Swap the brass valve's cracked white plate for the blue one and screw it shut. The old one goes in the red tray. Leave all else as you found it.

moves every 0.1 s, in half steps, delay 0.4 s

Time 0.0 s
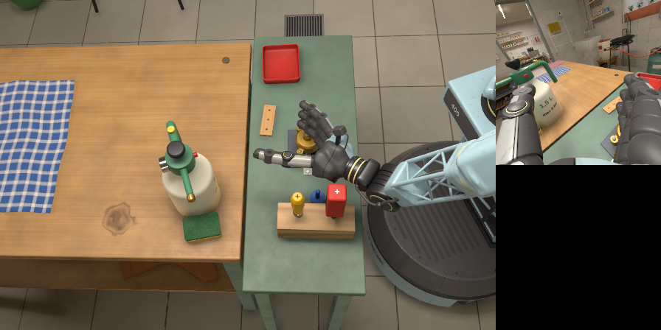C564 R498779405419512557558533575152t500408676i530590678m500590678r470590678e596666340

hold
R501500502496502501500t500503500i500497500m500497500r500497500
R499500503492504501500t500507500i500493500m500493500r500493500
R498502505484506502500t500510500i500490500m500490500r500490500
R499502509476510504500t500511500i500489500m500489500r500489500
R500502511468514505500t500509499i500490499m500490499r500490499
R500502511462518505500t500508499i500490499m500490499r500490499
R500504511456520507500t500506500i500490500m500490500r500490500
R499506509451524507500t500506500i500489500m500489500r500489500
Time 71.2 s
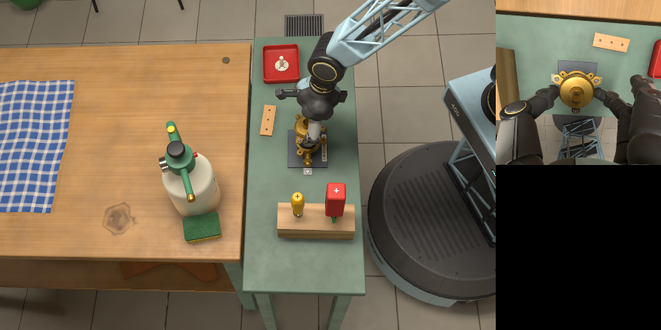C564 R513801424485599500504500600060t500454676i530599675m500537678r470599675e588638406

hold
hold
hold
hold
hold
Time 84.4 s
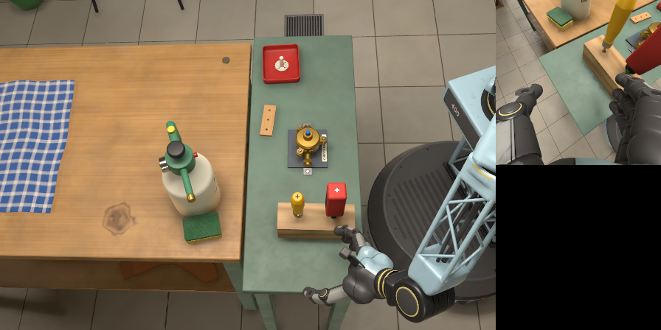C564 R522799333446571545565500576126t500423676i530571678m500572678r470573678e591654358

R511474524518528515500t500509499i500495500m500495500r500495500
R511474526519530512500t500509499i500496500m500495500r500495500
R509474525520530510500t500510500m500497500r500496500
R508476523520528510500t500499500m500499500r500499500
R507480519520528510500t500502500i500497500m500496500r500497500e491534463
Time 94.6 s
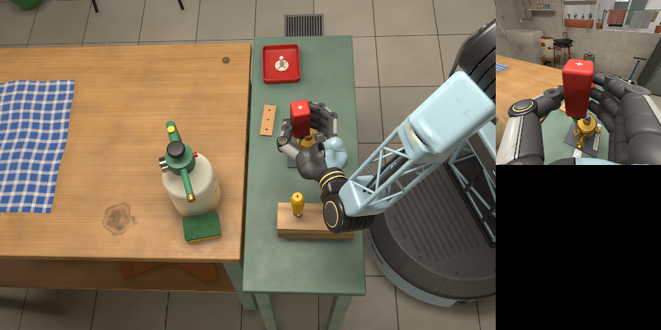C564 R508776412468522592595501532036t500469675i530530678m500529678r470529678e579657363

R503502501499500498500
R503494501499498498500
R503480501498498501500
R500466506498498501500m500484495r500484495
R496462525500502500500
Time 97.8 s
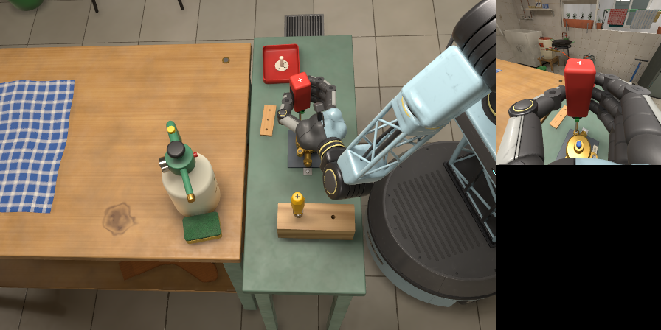C564 R508775430468522592595501533036t500470674i530529678m500529678r470529678e577654370

hold
hold
R500514500
hold
hold
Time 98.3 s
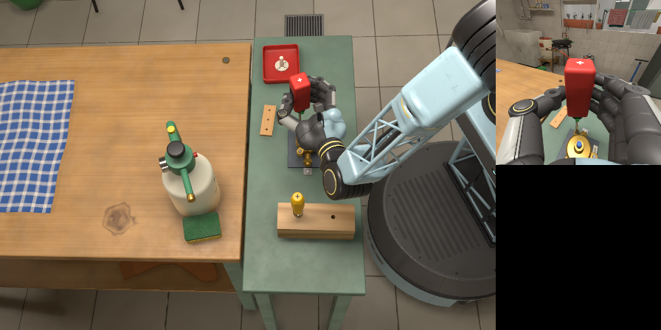C564 R508775430468522592595500533036t500470674i530529678m500529678r470530678e577654370

hold
R500514500
R500516500
hold
hold
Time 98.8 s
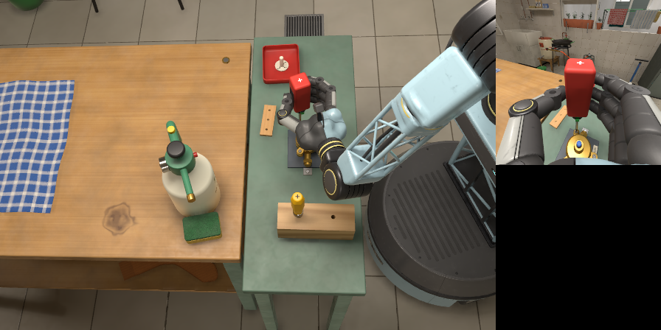C564 R508776430468522592595501533036t500470674i530529678m500529678r470530678e577654370

hold
hold
hold
hold
hold
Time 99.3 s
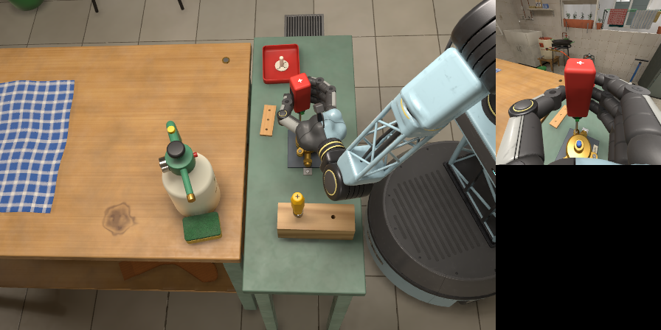C564 R508776430468522592595501533036t500470674i530529678m500529678r470530678e577655370

hold
R498514501
hold
hold
hold
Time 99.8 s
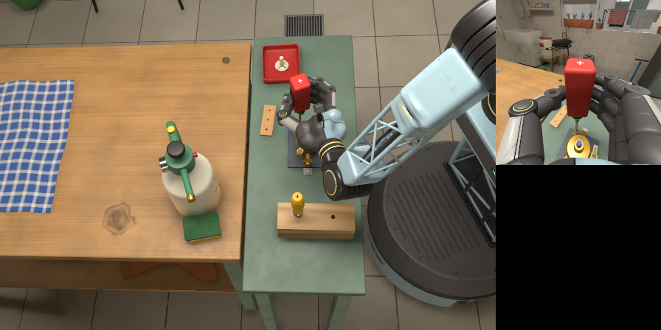C564 R508776430468522592595501533036t500470674i530529678m500529678r470530678e576655370

hold
Rt500523492m500483495
hold
hold
R503504501497500499500
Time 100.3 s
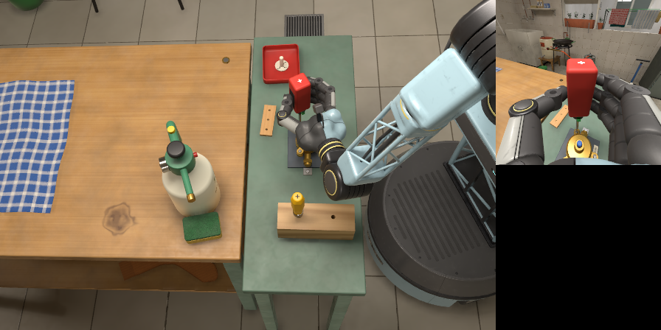C564 R508776430467522592594500534035t500472674i530530678m500530679r470531679e576655370

R503496501497498499500
R503484501500496500500
R504470501500496500500
R522466496500502500500
R543478489500508500500
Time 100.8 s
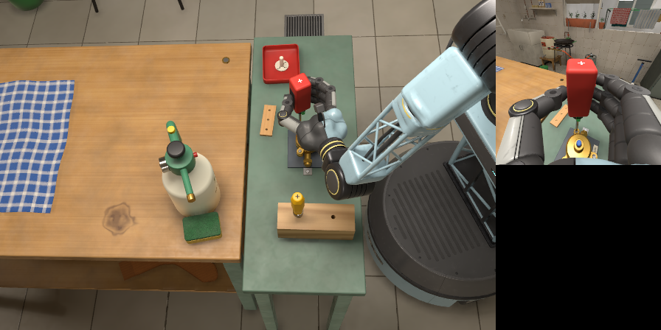C564 R508776430465523591593500536035t500471674i530530678m500530679r470531679e578654371

R553492471500508500500
R560498460500506500500
R547498466500504500500
R527496475
R514498485
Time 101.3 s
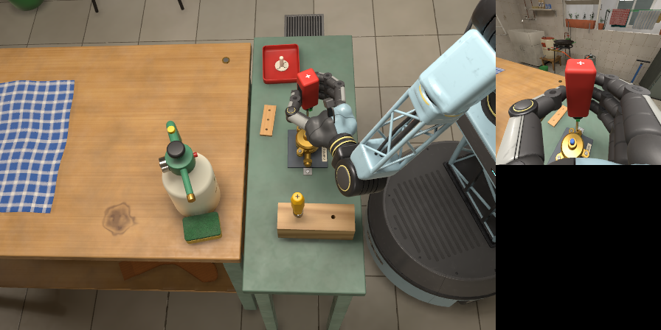C564 R516770427467523591594501534036t500471674i530529678m500530679r470530679e585649374

R507498491
hold
R501500497
hold
hold
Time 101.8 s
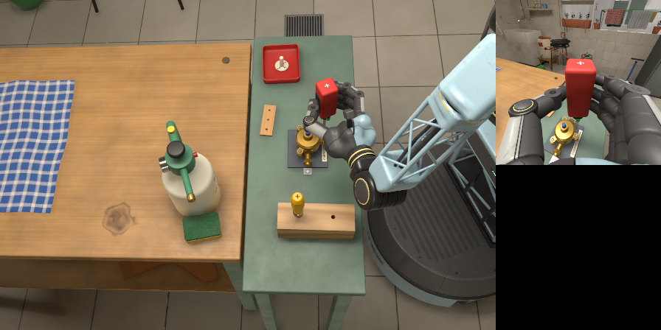C564 R523770421468523592594501533036t500471674i530529678m500530679r470530679e589647372

hold
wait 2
R500510500
R499522498503500501500
R499526498
R499522498
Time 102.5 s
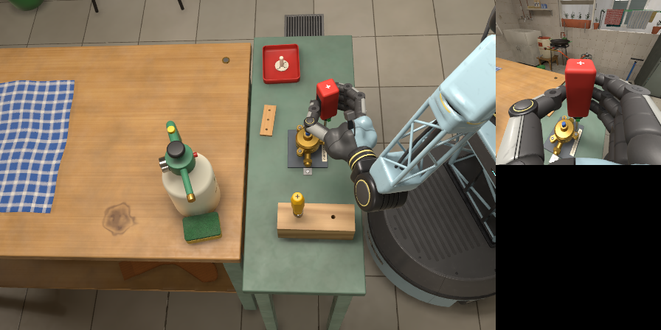C564 R524770421468523592595501533036t500471674i530529678m500530679r470530679e589647372

R501518502
R500514500
R500514500
R500514500497500499500
hold
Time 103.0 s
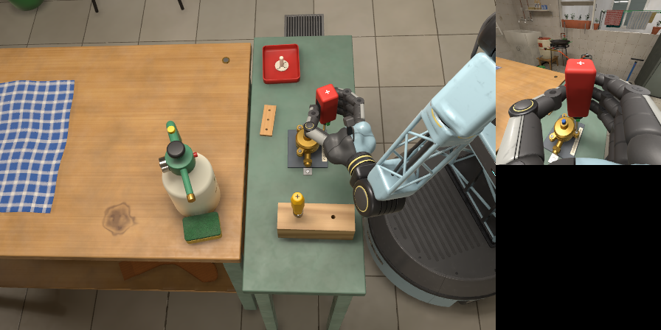C564 R523775420468521592595501533036t500471674i530529678m500530679r470530679e584652367

hold
hold
R498514501
R498516501
hold
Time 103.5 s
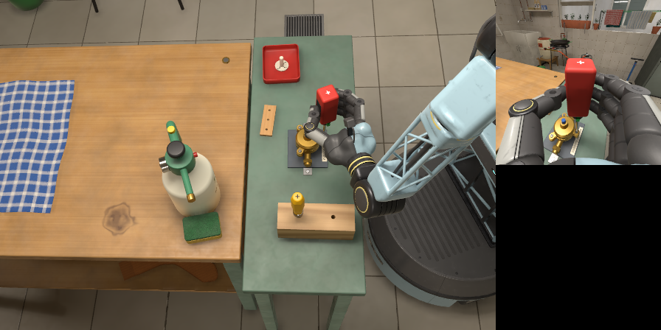C564 R524775420468521592595501532035t500471674i530529678m500530679r470530679e584652367

hold
hold
hold
hold
hold
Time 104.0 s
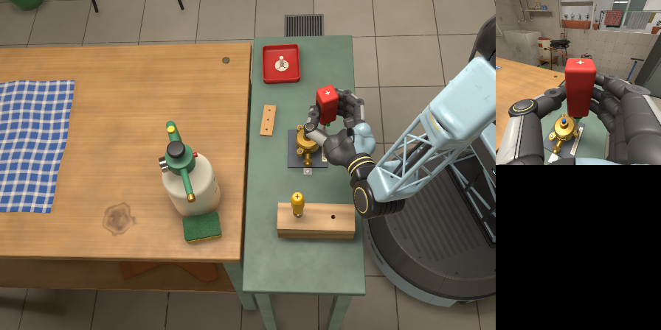C564 R524776420468521592595501532035t500471674i530529678m500530679r470530679e584652367

hold
hold
R501514502
hold
R498514501
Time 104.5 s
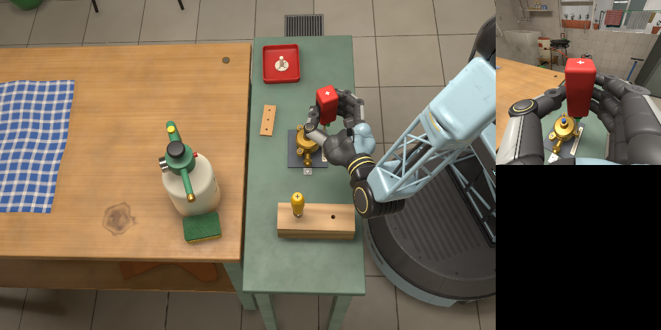C564 R524776420468521592595501532035t500470674i530529678m500530679r470530679e584652367

R498514501
hold
hold
hold
hold
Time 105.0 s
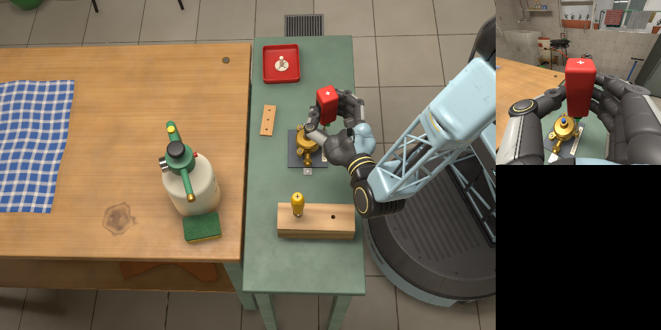C564 R523776420468521592595501532035t500470674i530529678m500530679r470530679e584652367

hold
R500514500
hold
hold
hold
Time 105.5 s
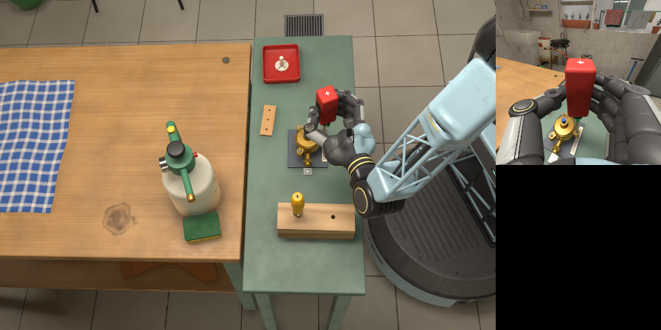C564 R524776420468521592595501533035t500471674i530529678m500530679r470530679e584653366

hold
R501506502497500499500
R501496502497496499500
R503476501500496500500
R502456493
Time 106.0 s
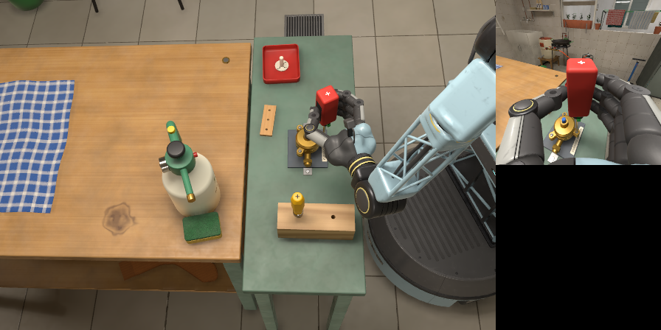C564 R523776420467521592594501534035t500471674i530529678m500530679r470531679e584653366

R502454459498508501500
R500468423498516501500
R498480399500520500500
R500486392502520499500
R500486392502520499500
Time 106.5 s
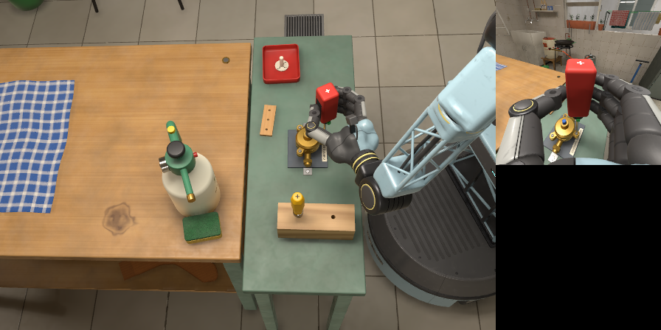C564 R524770419464522591593501536036t500471674i530529678m500530679r470530679e590647371

R499488390500522500500
R499488390500522500500
R501488394502520499500
R500496398502520499500e485546446
R500506409500518500500
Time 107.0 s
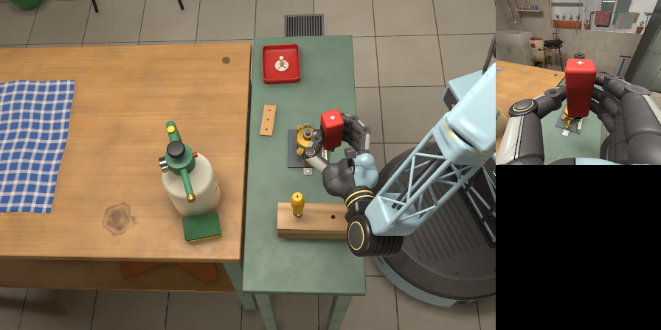C564 R524765391481522596598501519036t500471674i530529678m500530679r470530679e589653361

R500518441501512502500
R500526477
R501522496
R499514498
hold
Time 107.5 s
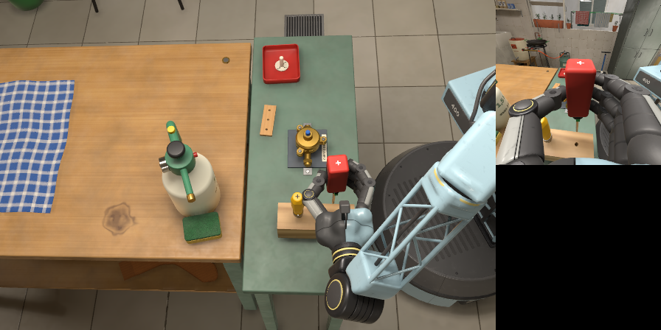C564 R525764365499523597600501501036t500470674i530529678m500530679r470530679e584664349

R502502499
hold
R500500500
hold
hold
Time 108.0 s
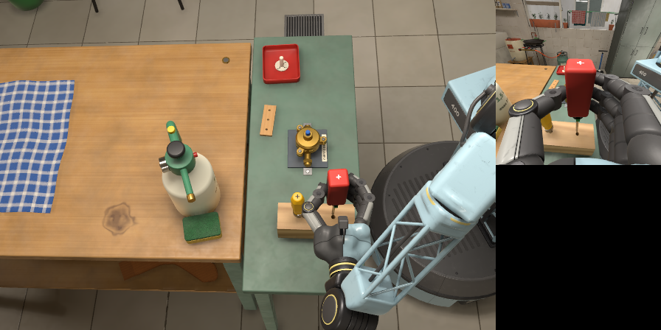C564 R525768363500522598600501500036t500470674i530529678m500530679r470530679e583667347

hold
R501510502
R501522502502502499500
R500526500
R500526500
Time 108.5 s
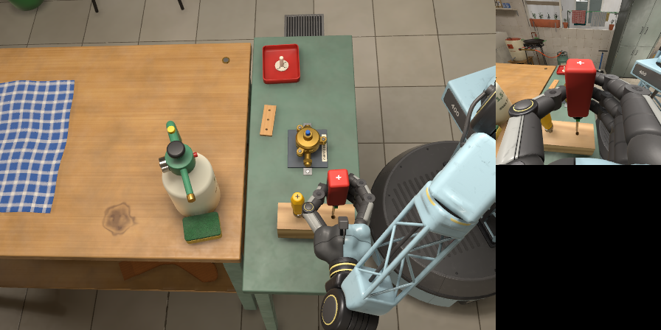C564 R525769363500522598600501500036t500470674i530529678m500530679r470530679e583667347

R503530501
R501538502
R500548500
R500552500
R500544500t500525490m500485495
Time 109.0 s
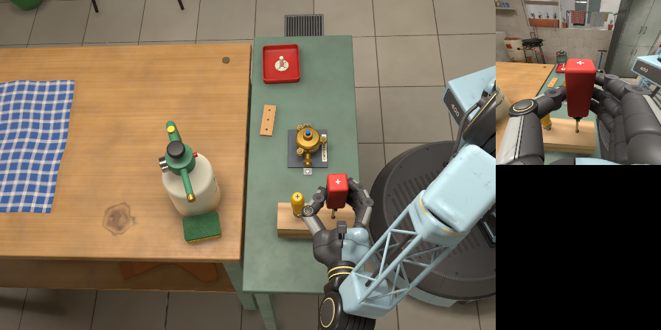C564 R525776363501521598600501499036t500470674i530529678m500530679r470530679e580671344

R500532500
R500518500
hold
hold
Rt500519494i500489498m500489497r500488497
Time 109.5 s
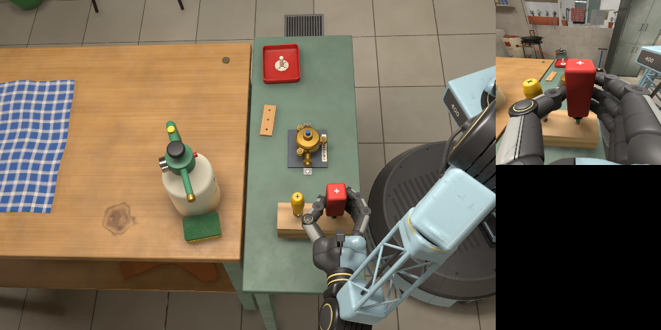C564 R525788363501521598600501499036t500471674i530529678m500530678r470530679e576679339

R499496503t500507498i500496499m500496499r500496499
Rt500499500i500501500m500501500r500501500
hold
Rt500499500i500501500m500501500r500501500
Ri500501500
Rt500498500i500503500m500503500r500503500
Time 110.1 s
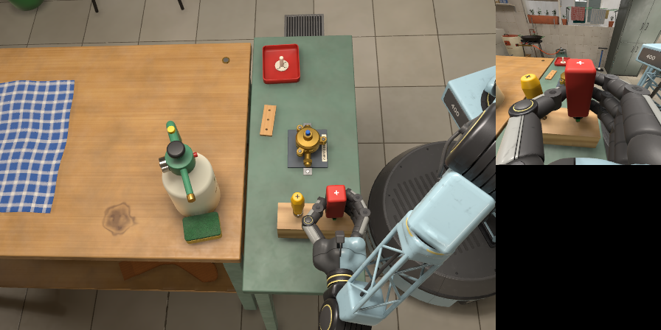C564 R525788364501521598600501499037t500470675i530529678m500530679r470531679e576679339

R501498496t500493500i500506499m500507499r500507499
R502494480497498499500t500491501i500506500
R503488461497496499500t500494501m500504500r500503500
R503480442497494499500m500501500
R503474431496492499500r500499500
R504464435487488498500
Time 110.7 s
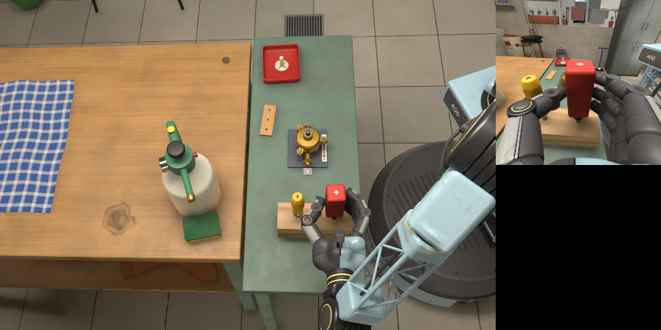C564 R525788363501521598600501499047t500465675i530534678m500535678r470536678e577679339

R504458446478484499500
R504456456474480499500
R505458460473478497500
R504460464473480495500
R502460470475480494500
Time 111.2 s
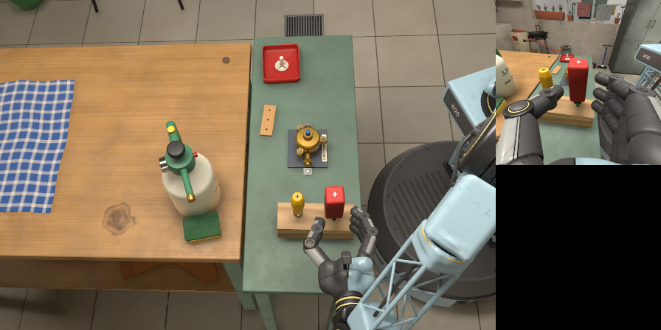C564 R526781346493529595600500507054t500460676i530537678m500538678r470538678e583673340

R501466474474480492500
R503472478474480492500
R502482489481484494500
R501492496488490496500
R499500498493496498500
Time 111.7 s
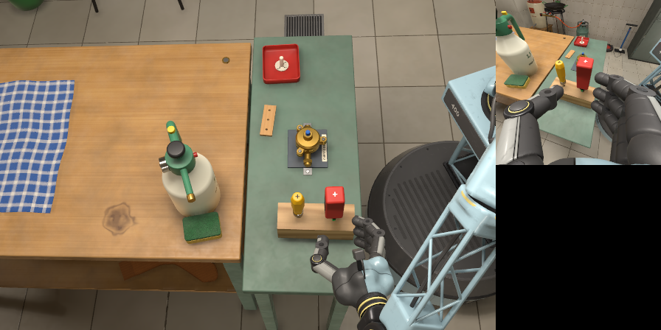C564 R526770336477552582596500527054t500460676i530537678m500538678r470537678e592657353

R500500500495498498500
R500498500497498499500
hold
hold
hold
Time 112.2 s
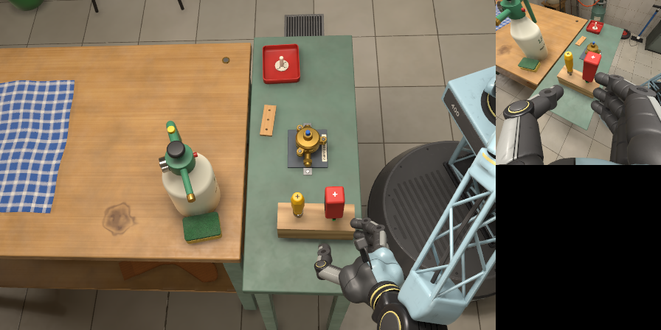C564 R527768333472563572593500537054t500460676i530537678m500538678r470537678e595651360

hold
hold
hold
hold
hold
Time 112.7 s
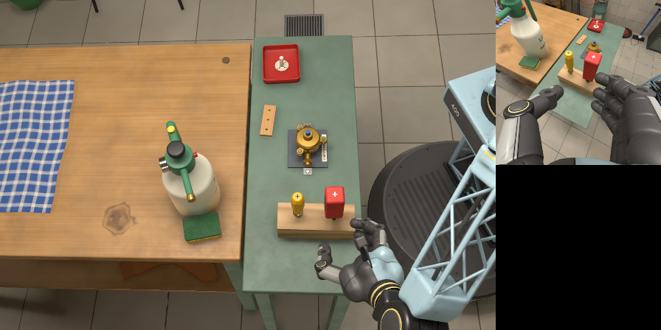C564 R526767333471564571593500537054t500460676i530537678m500538678r470537678e595651361

hold
hold
hold
hold
hold
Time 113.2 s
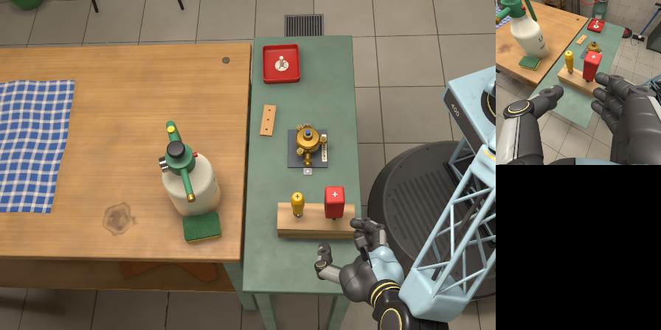C564 R526767333471564571593500537054t500460676i530537678m500538678r470537678e595651361

done
